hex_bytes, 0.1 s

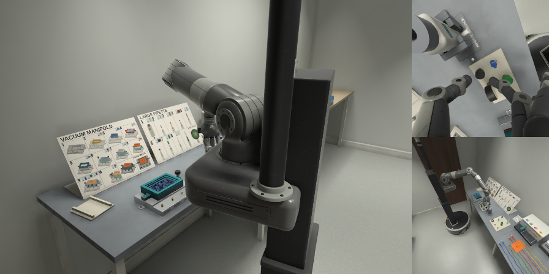R 12 582 1358, 0 100 0, 32 0 -95, 37, tips 0 -31 176, 30 125 157, 0 29 178, -30 124 157. Base. Camera 1467, 0 34 94, 100 1 0

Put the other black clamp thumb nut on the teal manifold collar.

80280280C800800800C13800800800800800800800800800800800800800800800
